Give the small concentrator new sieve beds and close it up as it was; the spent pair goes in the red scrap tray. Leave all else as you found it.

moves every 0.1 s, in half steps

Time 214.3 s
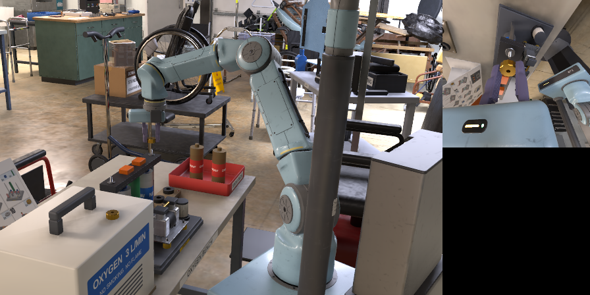C520 R453621600500600500598500518025e525551566

R500532500
R500534500498500501500
R500526500
R500520500
R500518500
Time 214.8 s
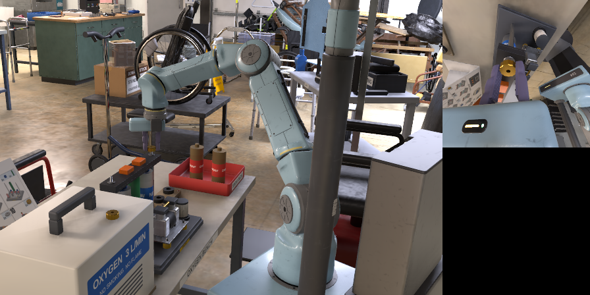C520 R453628600500600499598500518025e524553569

R500510500
hold
hold
hold
R500500500500506500500
R500500497500534500500
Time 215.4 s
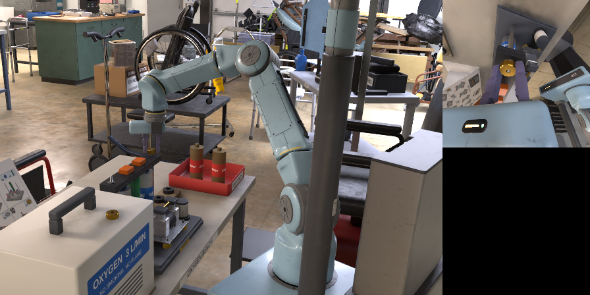C520 R453629600500600499599500516025e524554569

R500500493500566500500
R498500491502588499500
R497502490502598499500
R496502491500600500500
R493502490499602498500e484492482
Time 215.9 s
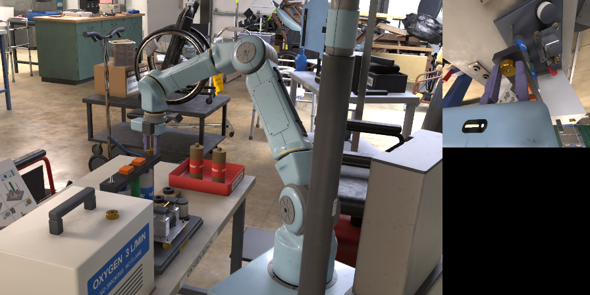C520 R453629598499600500581501441025e521550563

R491502492500604497500e481494482
R489502496500606497500
R489502496499606498500
R489502498499606498500
R488502501499608498500
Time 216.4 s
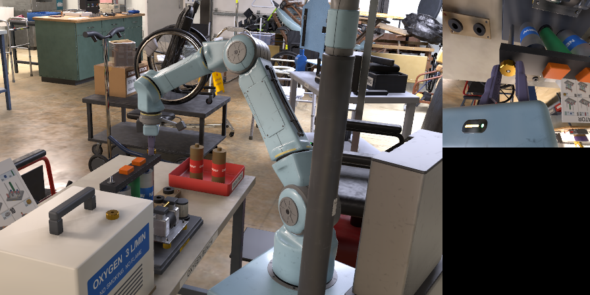C520 R450629597499600500494500400025e515548558

R488502504500608497500
R489502506500610497500
R490502507500612500500
R492502509500612500500e479504488
R496502511499612498500e478506491
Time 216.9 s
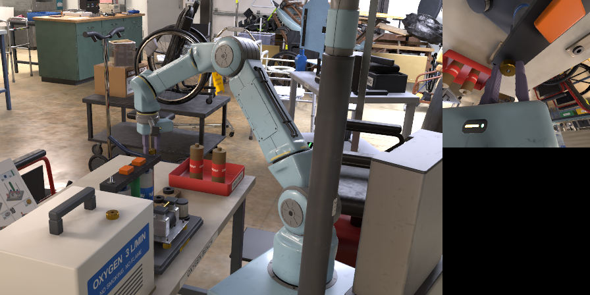C520 R447629598500600500411500455025e508549553

R497502512499612498500e479506488
R500502513500614497500e476504485
R501502512500612497500e478504484
R504502509502612499500e481504484
R507502510502612499500e482504483
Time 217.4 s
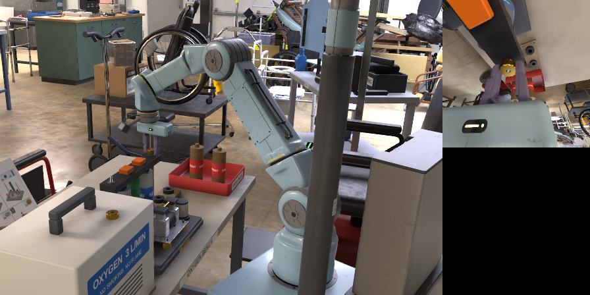C520 R448629601500600500417500556025e503549549

R508502507499612498500e481502482
R511502504499612498500e480500480
R511502502500612497500e482500479
R512502499499614498500
R510502497499608498500
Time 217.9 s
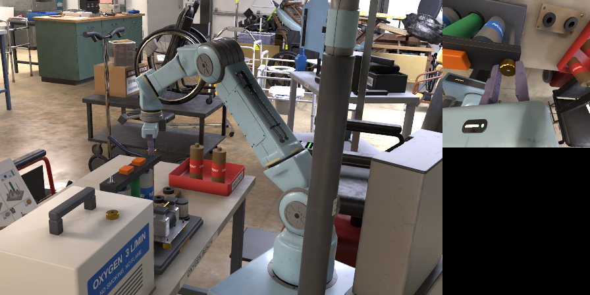C520 R450629603500600500508500600025e498549543

R509502496499596498500
R506502495500572500500
R503502498500536500500
hold
hold
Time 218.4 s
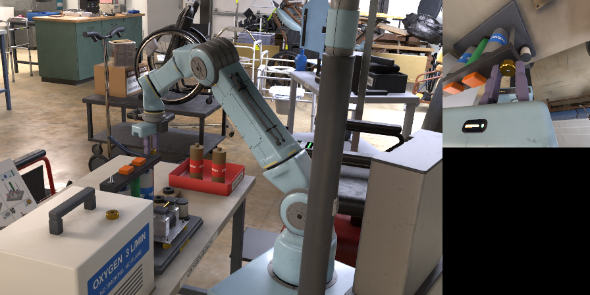C520 R452629602500600500557500582025e496550540

R499502498499500498510
R499502498499500498509
R499502498500498500500
hold
R499500498500496500500
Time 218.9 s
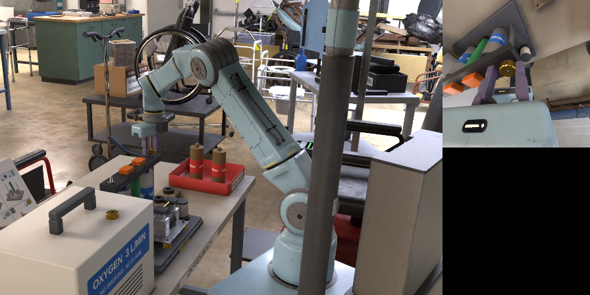C520 R452630602500600500558500582034e495550540

R497500502500472500500
R496500508500440500500
R490500510498410501500
R486500505498392501500
R484500499500384503500
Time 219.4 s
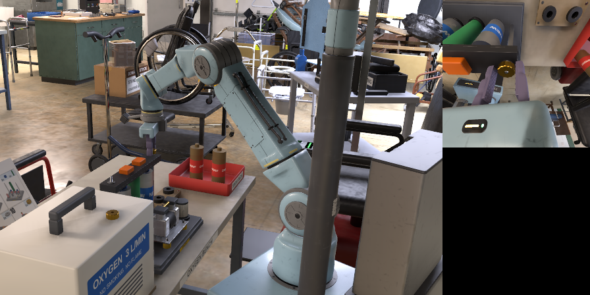C520 R450630604501600500499500600034e498550544

R485500496501382502500
R485500494500380500500
R487500490500382500500
R490500487498384501500
R494498485498382501500e524498522
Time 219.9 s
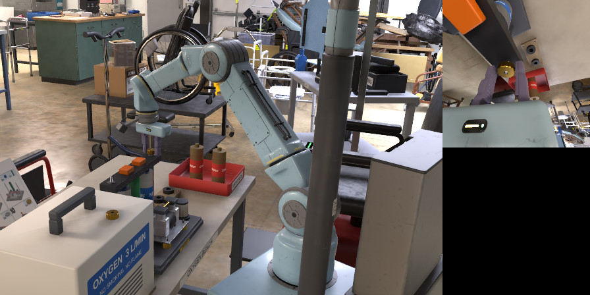C520 R446630601500600500410500543034e502550549

R496500485500384500500
R501500484500386500500
R502500483498388501500
R506500485498388501500
R512500489501390502500
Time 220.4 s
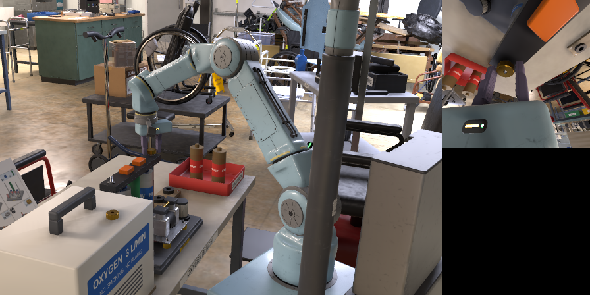C520 R447630597500600500419500441034e509549554

R513500490501388502500
R514498492498390501500
R515500496498390501500
R516500501500392500500e531502524
R517500502500392500500
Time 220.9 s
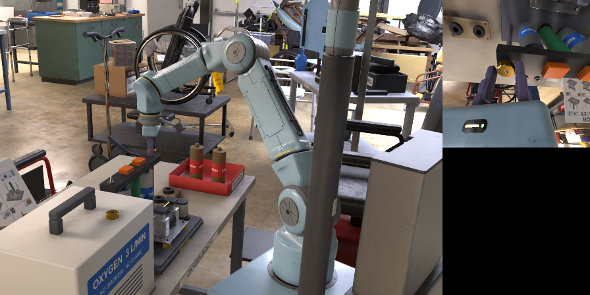C520 R451630596500600500510500400034e516548558

R514500505498394501500
R512500506498396501500
R513500510501398502500
R510500513501398502500
R505500514498396501500
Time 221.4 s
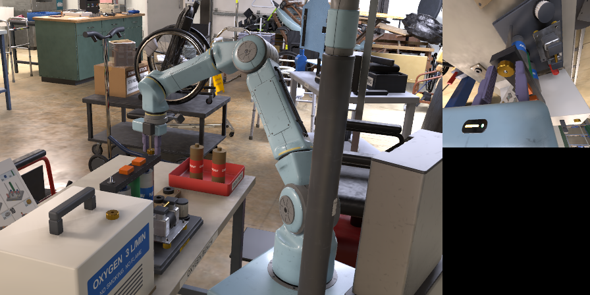C520 R454630598500600500588500453034e523550564

R501500514498402501500
R497500512500414500500
R493500508500438500500
R495502504500470500500
hold
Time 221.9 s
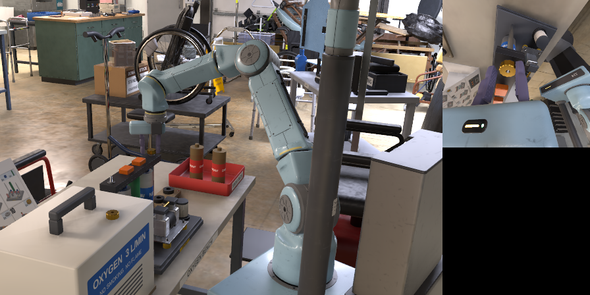C520 R453630600500600500598500518034e524553569

hold
R500500500500502500488
hold
hold
hold
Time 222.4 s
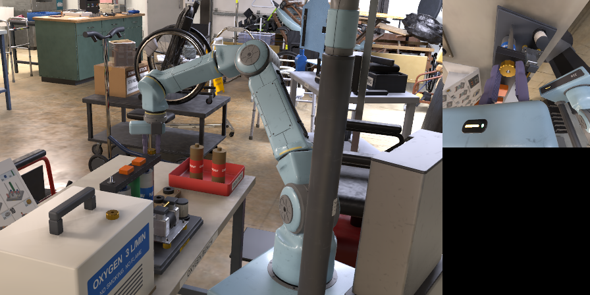C520 R453630600500600500598500517026e524553569

R500500500500506500500
R499500496500532500495
R500500493500564500500e498492491
R497500490500586500500
R496500488500598500500
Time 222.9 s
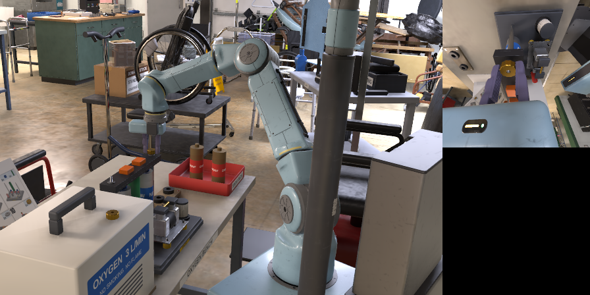C520 R453630599500600500597500475025e523552567

R494500489500602500500
R493500490499602498500
R491500492499602498500
R488500494500606497500
R488502497500606497500
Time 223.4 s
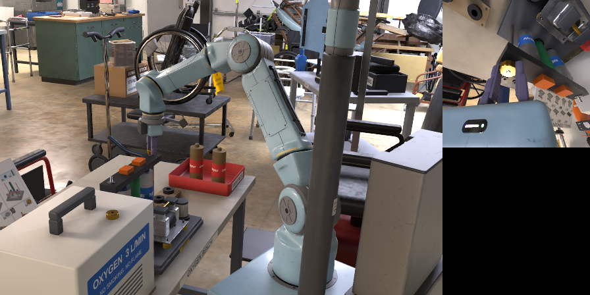C520 R451630597500600500534500406025e518549560

R486502498500608500500e478498484
R487502500500608500500e479500486
R488502504500608500500e475502484
R488502507502610499500e474502482
R489502508500612497500
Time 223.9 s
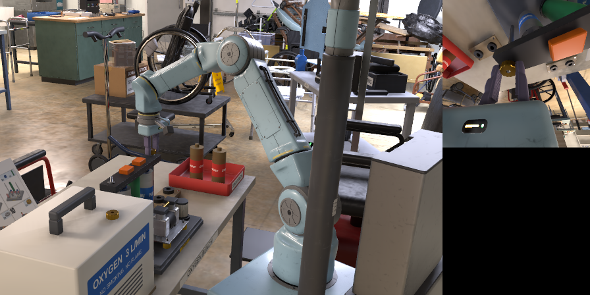C520 R448630597500600500438500422025e511548555

R490502510500612497500
R494502512502614499500
R497502512502614499500
R500502513499612498500
R502502513499612498500
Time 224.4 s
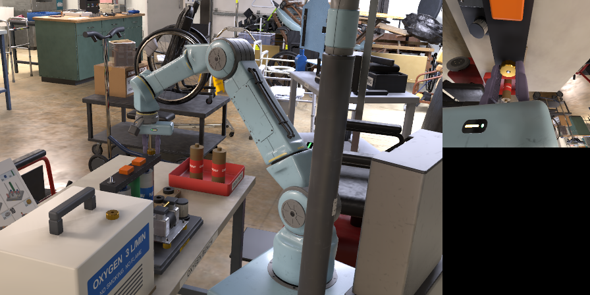C520 R447630600500600500401500517025e505549550

R506502511500612497500
R507502510500612497500
R509502508500612497500e485502486
R512502506500612497500
R512502503499614498500
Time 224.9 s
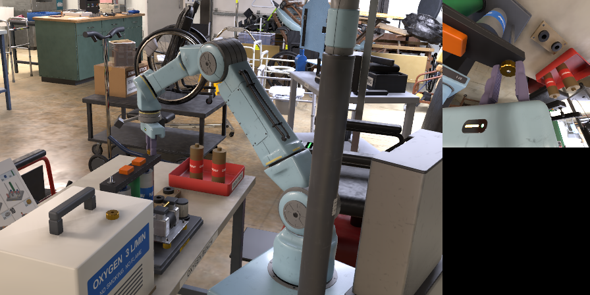C520 R449630603500600500466500594025e500550546

R513502500499612498500
R513502498499608498500
R509502496500594497500
R508502494500570497500
R505502496500536500500
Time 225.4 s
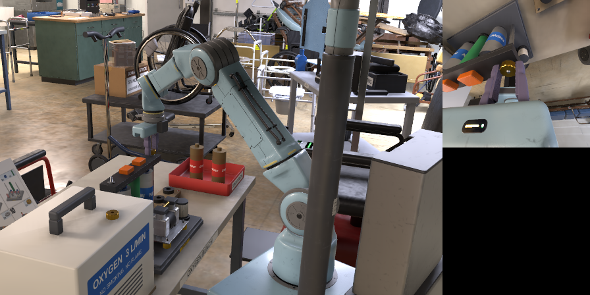C520 R452630602500600500553500585025e495550540

hold
R500502497500500500500
hold
R500500500500500500500
hold
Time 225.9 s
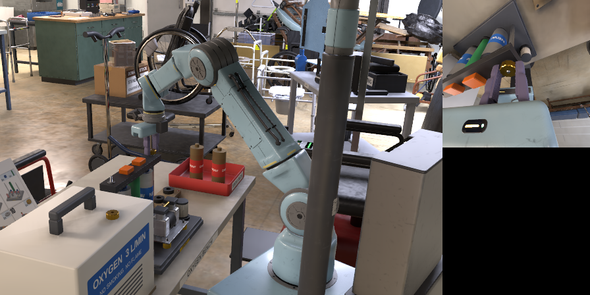C520 R452630602500600500558500581025e495550540

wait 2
R500500500500498500510
R500500500500498500509
hold
R500500500500500500500
R500500500500492500500
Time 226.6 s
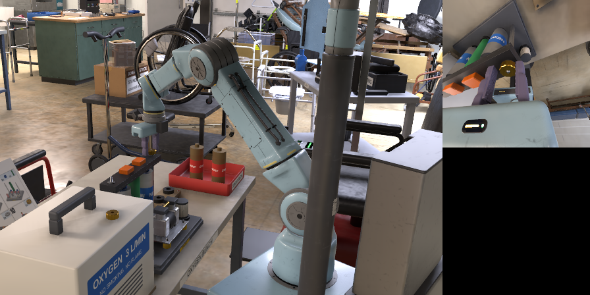C520 R452630602500600500557500582034e495550540

R498500507500462500500
R494502509500430500500
R489502508500406500500
R485500504498390501500
R484500499498382501500
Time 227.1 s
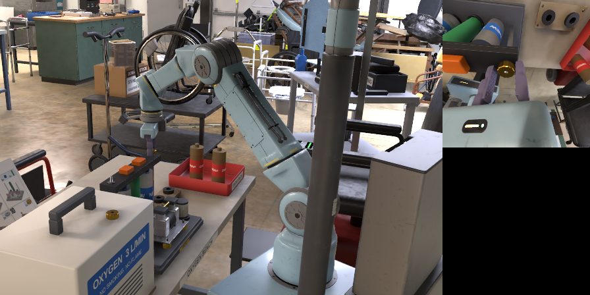C520 R450630604500600500492500600034e498550545

R486500495500382500500
R486500491501382502500
R486500488498384501500
R492500486498382501500
R495500484500382500500
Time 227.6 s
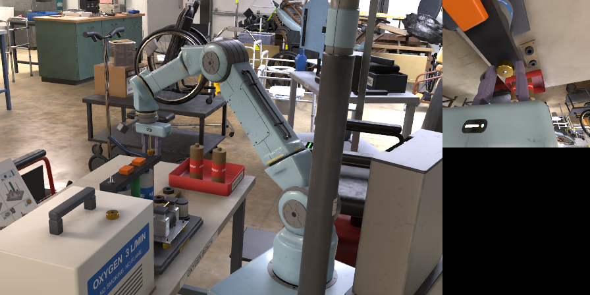C520 R446630601500600500407500537034e502550550

R500498483500384500500
R501500484500388500500e526496518
R505500486498388501500
R508500487498388501500
R510500487500390500500
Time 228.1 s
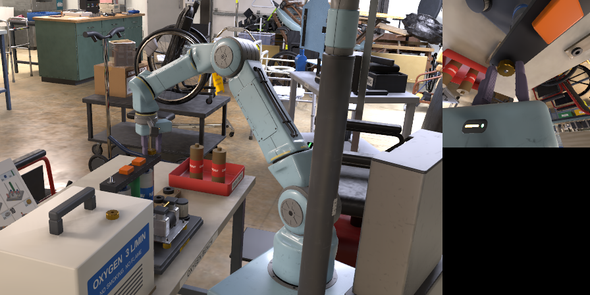C520 R447630597500600500423500436034e509549554

R513500490501390502500
R515500494500390503500
R515500496498392501500
R514500499500392500500
R515500504500394500500
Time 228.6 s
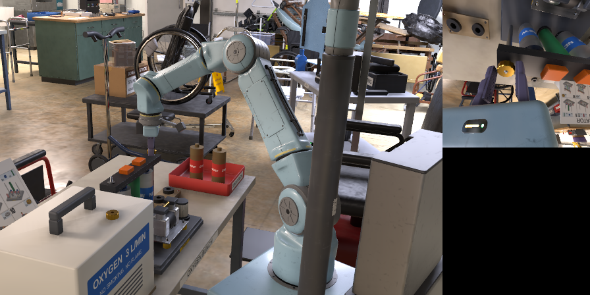C520 R451630596500600500516500401034e516548558

R515500506498394501500
R512500509498396501500e527510530
R510500510500396500500
R510500513500398500500
R505500514498400501500
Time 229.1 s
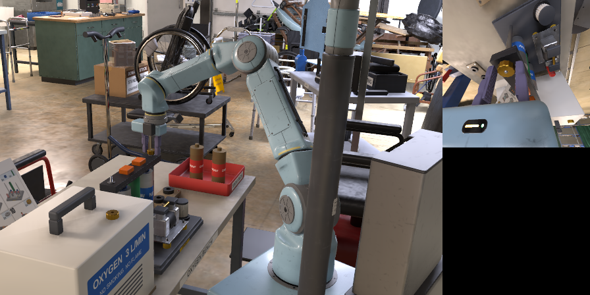C520 R454630598500600500591500459034e522550565

R500500513498406501500
R494500512500416503500
R495500506500446500500
R500500503500480500500
hold
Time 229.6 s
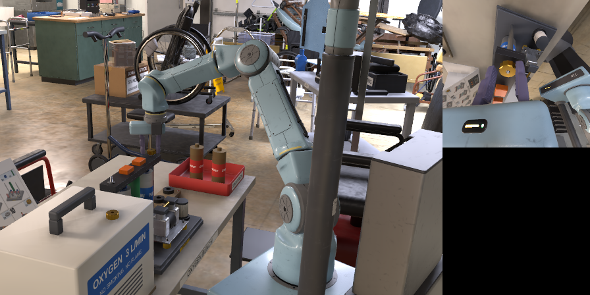C520 R453630600500600500598500518034e524553569

R500500500
hold
hold
R500500500500500500488
hold
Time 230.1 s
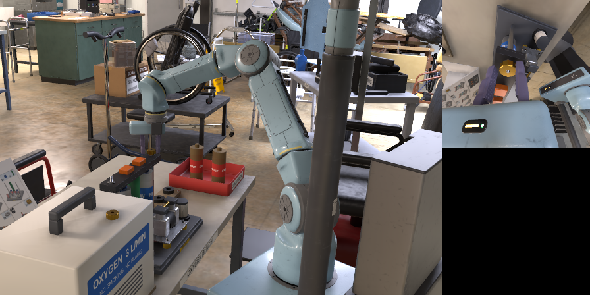C520 R453630600500600500598500518029e524553569

hold
hold
R502500499500514500500
R501500494500544500496
R500500493500572500500
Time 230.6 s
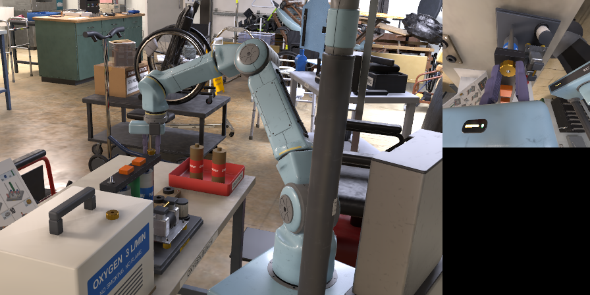C520 R453630600499600500600500496025e524553568

R498500491502590499500e490490483
R496500491500598497500
R493500490499602498500
R491500492500604500500
R491500494500604497500
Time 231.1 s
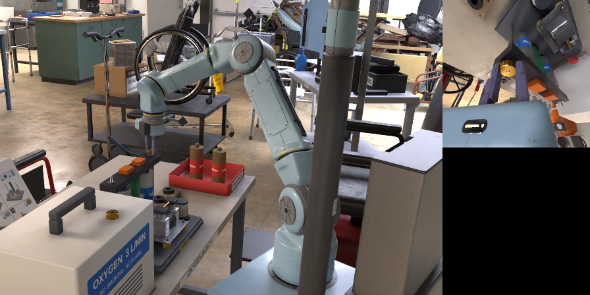C520 R452630597499600500555500417025e520550562

R489500496500606497500
R489502498502606499500
R487502500502608499500
R487502502502608499500
R489502506500608497500e478502487
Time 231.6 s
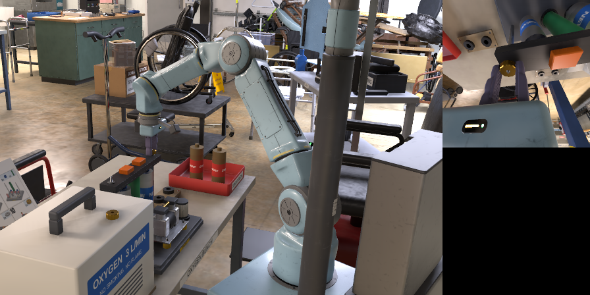C520 R449630597500600500459500409025e513548556

R489502508499612498500
R492502509500612500500
R493502510502612499500
R495502514502614499500
R498502514500612497500
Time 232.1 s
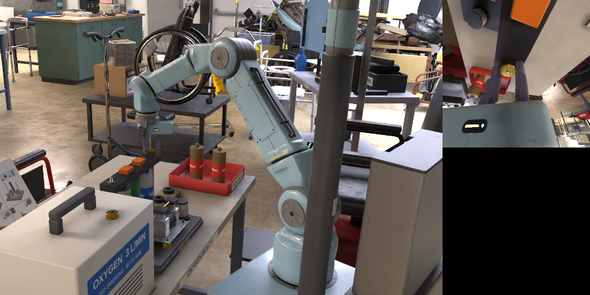C520 R447630599500600500400500492025e507549552

R500502513500612497500
R502502513502612499500
R506502511502614499500
R508502511499616498500e485502486
R509502508499616498500e486502488
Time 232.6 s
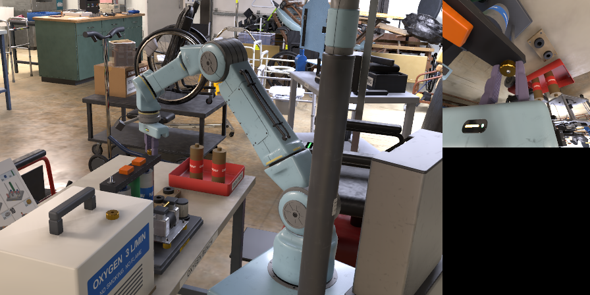C520 R448630602500600500445500584025e501550547

R512502506500618497500
R512502503500618497500
R513502500502616499500
R510502497502604499500
R508502497500586500500
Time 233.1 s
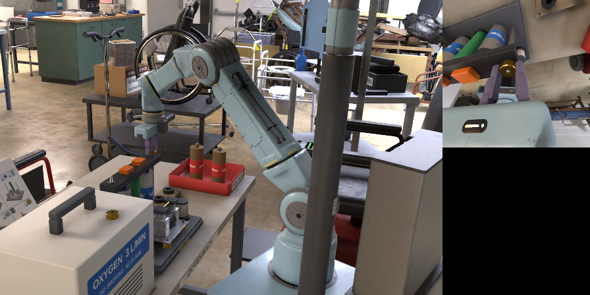C520 R451630602500600500544500590025e496550541

R504502499500550500500
hold
R500502500500502500500
hold
R500502500500500500510
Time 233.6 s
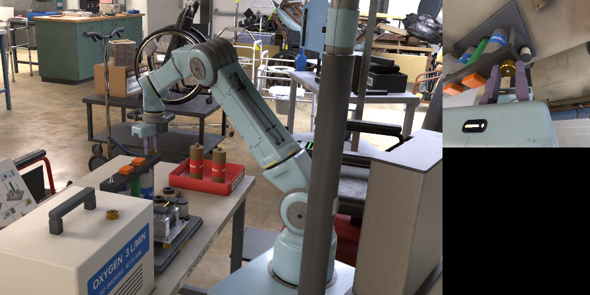C520 R452630602500600500558500582025e495550539

R500502500500498500509
hold
hold
R498498501500496500500
R496498505500470500500
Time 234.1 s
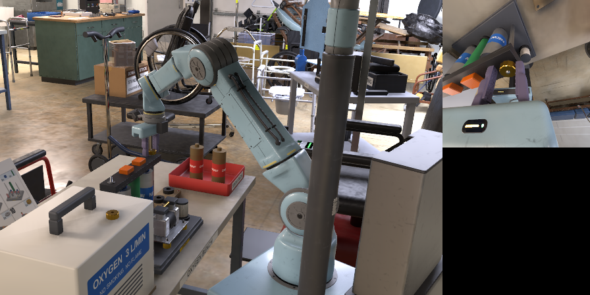C520 R452630602500600500554500584034e495550540

R494500509500438500500
R492502509500410500500
R488500504500390500500
R484500499500384500500
R485500496498384501500e520502527
